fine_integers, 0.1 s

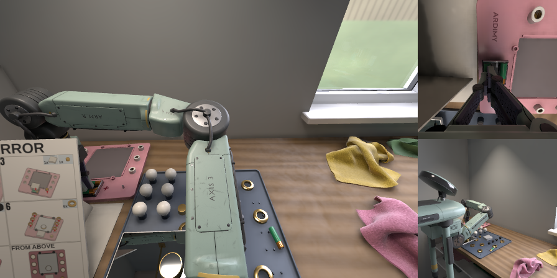R 571 367 56, 0 0 -100, 99 11 0, 0. Base. Camera 244 0 444, 83 0 -56, 0 -100 0
57130,36703,5570,-20999,-23347,-51,0,0,0,0

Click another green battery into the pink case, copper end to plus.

57130,36602,4870,-21012,-23349,-34,0,-2,-4,-2
